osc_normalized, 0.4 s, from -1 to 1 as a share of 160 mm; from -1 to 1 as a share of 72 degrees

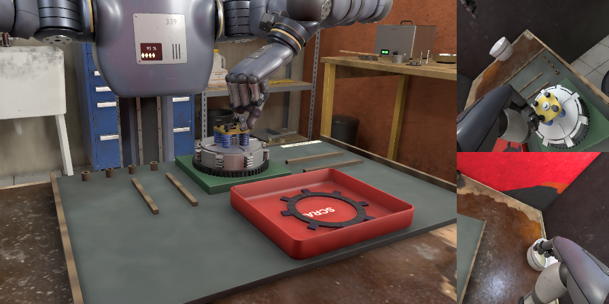R 463 -345 296, 0 0 -100, 92 -39 0, 96, tips 15 -12 123, 21 106 124, 4 106 125, -13 107 122, -28 104 102. L 475 59 108, 3 0 -100, -6 100 0, 0, tips 15 -44 121, 16 -54 126, 6 -45 63, -10 -42 56, -22 -41 51. Camera 1060 -232 268, -87 38 -31, 40 92 2

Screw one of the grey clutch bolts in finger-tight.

[-0.001, -0.002, 0.000, 0.000, 0.000, 0.001, -1.00, 0.000, 0.000, 0.000, 0.000, 0.000, 0.000, 0.000, 0.000, 0.000, 0.000, 0.000, 0.000, 0.000, 0.000, 0.000, -0.002, 0.004, -0.006, 0.004, 0.000, -0.636, 1.00, -0.010, -0.007, 0.000, 0.000, 0.000, 0.000, 0.000, 0.000, 0.000, 0.000, 0.000, 0.000, 0.000, 0.000, 0.000]
